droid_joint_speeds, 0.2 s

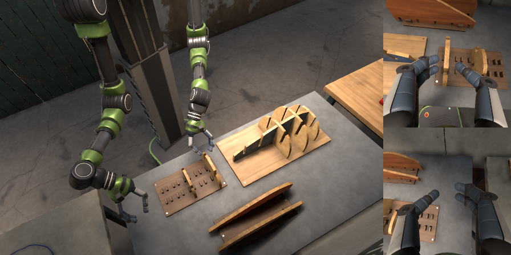R joints 47 10 94 58 -99 43, 545 -491 254, 70 -6 -71, -9 -100 0, 29, tips 0 -24 146, 12 22 147, -12 22 147. L joints -41 -3 95 32 -42 84, 491 -127 174, 68 -19 -71, -27 -96 0, 30, tips 0 24 145, 12 -23 147, -12 -23 147. Torso joints 831. Base. Camera 857 -405 1044, -47 30 -83, 66 75 -11

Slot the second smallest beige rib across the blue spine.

[0.00, 0.00, 0.01, 0.00, 0.00, 0.00, 0.77, 0.000, 0.000, 0.000, 0.000, 0.000, 0.000, 0.000, 0.000, 0.000, 0.01, 0.00, -0.01, 0.02, 0.00, -0.02, 0.76, 0.000, 0.000, 0.000, 0.000, 0.000, 0.000, 0.000, 0.000, 0.000, 0.000, 0.000, 0.000, 0.00]
